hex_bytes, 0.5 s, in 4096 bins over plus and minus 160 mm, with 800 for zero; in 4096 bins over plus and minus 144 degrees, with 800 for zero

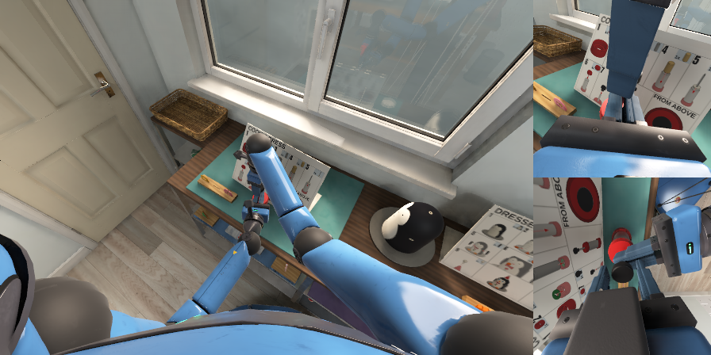R -26 693 453, -1 100 0, -39 0 -92, 48. L -26 736 453, 13 21 97, 99 0 -14, 9. Base. Camera 931, 0 81 58, 100 0 0

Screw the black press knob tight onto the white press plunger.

7FE8028007FD8024717D1800800800800800800FFF800800800
